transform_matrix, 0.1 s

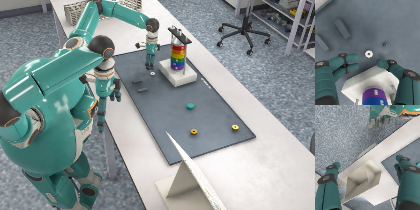R 320 -191 367, 0 0 -100, 1 100 0, 126, tips 0 -75 146, 12 74 147, -12 74 147. L 305 515 73, -2 -1 -100, -5 100 -1, 35, tips 0 27 130, 12 -25 130, -12 -25 130. Base. Camera 630 -973 1108, -14 74 -65, 98 20 1
right matrix: -1.000 0.006 0.004 0.320 0.006 1.000 -0.001 -0.191 -0.004 -0.001 -1.000 0.367; gripper: 0.126; thumb: 0.000 -0.075 0.146; index: 0.012 0.074 0.147; middle: -0.012 0.074 0.147
left matrix: -0.999 -0.052 -0.016 0.305 -0.052 0.999 -0.008 0.515 0.016 -0.007 -1.000 0.073; gripper: 0.035; thumb: 0.000 0.027 0.130; index: 0.012 -0.025 0.130; middle: -0.012 -0.025 0.130
base: 0.000 0.000 0.000

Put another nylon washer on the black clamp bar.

right matrix: -1.000 0.006 0.004 0.319 0.006 1.000 0.000 -0.191 -0.004 0.000 -1.000 0.367
left matrix: -0.998 -0.061 -0.013 0.311 -0.061 0.998 0.001 0.522 0.013 0.001 -1.000 0.064
